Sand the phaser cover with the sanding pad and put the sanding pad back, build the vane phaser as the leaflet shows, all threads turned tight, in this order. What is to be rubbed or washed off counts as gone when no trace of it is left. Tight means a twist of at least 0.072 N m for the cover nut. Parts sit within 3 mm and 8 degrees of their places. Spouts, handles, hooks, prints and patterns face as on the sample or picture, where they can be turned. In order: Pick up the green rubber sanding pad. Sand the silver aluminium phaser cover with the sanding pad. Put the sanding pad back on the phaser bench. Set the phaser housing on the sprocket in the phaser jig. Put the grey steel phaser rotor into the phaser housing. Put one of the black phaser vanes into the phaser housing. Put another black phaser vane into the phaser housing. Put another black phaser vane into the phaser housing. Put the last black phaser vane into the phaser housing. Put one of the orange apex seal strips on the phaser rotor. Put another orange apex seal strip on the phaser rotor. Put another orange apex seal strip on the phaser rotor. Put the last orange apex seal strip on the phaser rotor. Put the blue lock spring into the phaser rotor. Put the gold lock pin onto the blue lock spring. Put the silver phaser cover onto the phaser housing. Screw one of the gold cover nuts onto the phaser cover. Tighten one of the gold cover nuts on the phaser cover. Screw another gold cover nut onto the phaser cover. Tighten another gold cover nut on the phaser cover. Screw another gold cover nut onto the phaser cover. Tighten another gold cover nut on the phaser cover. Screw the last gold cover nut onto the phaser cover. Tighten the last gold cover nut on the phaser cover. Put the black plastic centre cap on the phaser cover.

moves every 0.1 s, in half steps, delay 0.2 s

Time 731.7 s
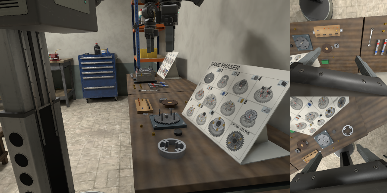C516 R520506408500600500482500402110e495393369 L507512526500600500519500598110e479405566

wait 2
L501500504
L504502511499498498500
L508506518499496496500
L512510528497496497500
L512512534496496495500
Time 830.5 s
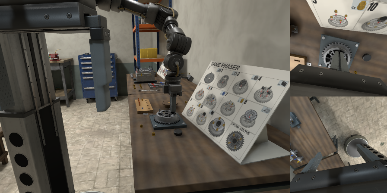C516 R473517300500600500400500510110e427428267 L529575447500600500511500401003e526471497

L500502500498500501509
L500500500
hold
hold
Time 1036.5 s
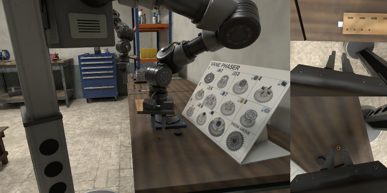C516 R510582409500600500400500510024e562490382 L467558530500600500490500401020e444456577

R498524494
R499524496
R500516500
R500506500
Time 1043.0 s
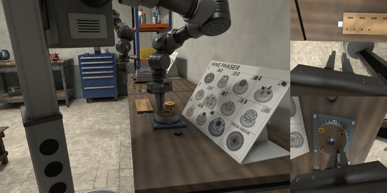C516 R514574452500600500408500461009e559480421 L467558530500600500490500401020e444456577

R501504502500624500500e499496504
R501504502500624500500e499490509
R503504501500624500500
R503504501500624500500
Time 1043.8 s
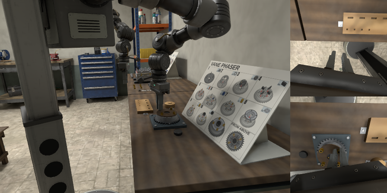C516 R514574453500600500476500597009e559482420 L467558530500600500490500401020e444456577

R502504499500624500500e500510494
R502504499500624500500
R502504499500626500500e500492506
R502504499500624500500
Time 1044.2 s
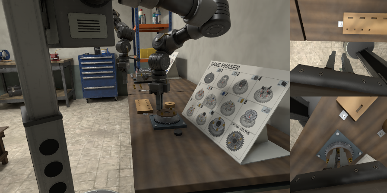C516 R514574453500600500558500581009e559481420 L467558530500600500490500400020e444456577

R502504499500624500500e499498503
R501504497500620500500
R501504497500592500500
R501504497500562500500
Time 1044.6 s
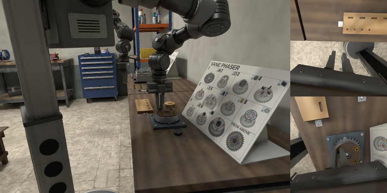C516 R514574453500600500600500509009e559480420 L467558530500600500490500400020e444456577

R501504497500546500500
R501504497500542500500
R501504497500542500500
R501504497500538500510
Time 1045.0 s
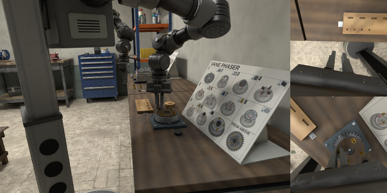C516 R514574453500600501594500465009e559482419 L467558530500600500490500401020e444456577

R499504498500526500507
hold
hold
R500500500500492500500
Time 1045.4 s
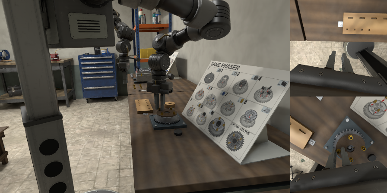C516 R514575453500600501584500446016e559483419 L467558530500600500490500400020e444456577

R500498500500452500500e500488506
R502498499500408500500
R500498500500382500500
R500500500500376500500
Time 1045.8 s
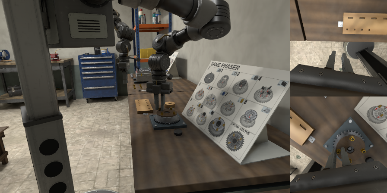C516 R514574453500600501594500465016e559483419 L467558530500600500490500401020e444456577

R500498500500376500500e498484513
R500500500500376500500
R500500500499376498500
R498500501500376500500
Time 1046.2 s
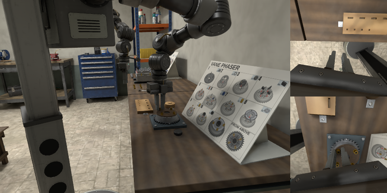C516 R514574452500600500588500548016e559480420 L467558530500600500490500401020e444456577

R500500500500374500500e499484511
R502500499500376500500
R500498500500374500500
R497500499500376500500
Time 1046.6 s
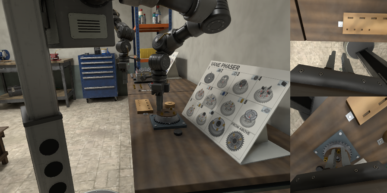C516 R514574453500600500519500598016e559477422 L467558530500600500490500401020e444456577

R500500500500376500500e496484514
R500500500500376500500
R501498502500376500500
R499500498500374500500
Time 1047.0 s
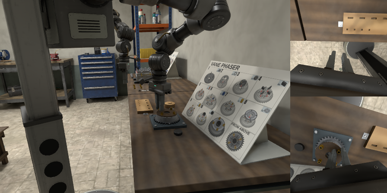C516 R514574453500600500437500578016e559475425 L467558530500600500490500400020e444456577

R500500500500376500500e498486511
R500500500500376500500
R500500500500374500500
R499500498500374500500e502506493
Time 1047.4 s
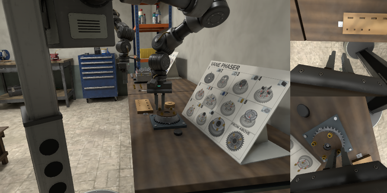C516 R514574453500600500400500503016e559472427 L467558530500600500490500400020e444456577

R500500500500376500500
R500500500500376500500
R500500500500374500500
R499500498500384500484e502506493
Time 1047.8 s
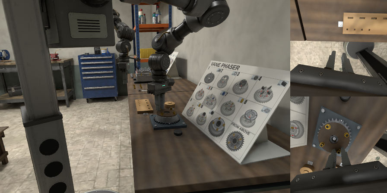C516 R514574453500600500434500425016e559471427 L467558530500600500490500401020e444456577

R500498500500424500500
hold
hold
R500500500500500500500
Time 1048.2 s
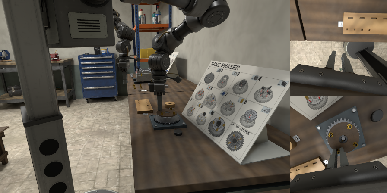C516 R514574453500600500494500400009e559472427 L467558530500600500490500401020e444456577

hold
hold
R500500500500548500500
R500500500500596500500
R500500500500620500500
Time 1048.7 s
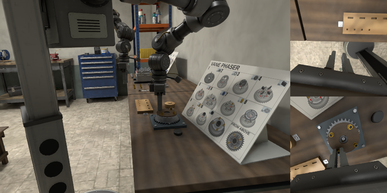C516 R514574453500600500493500400009e559472427 L467558530500600500490500401020e444456577

R500500500500622500500
R500500500500622500500
R500500500500616500500
R500500500500590500500e501506496
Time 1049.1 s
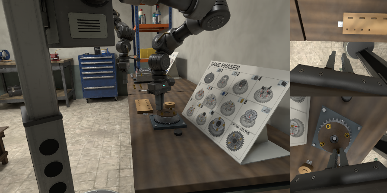C516 R514574453500600500421500438009e559475425 L467558530500600500490500401020e444456577

R500500500502562499500
R500500500502544499500
R500500500500542500500
R500500500500540500500
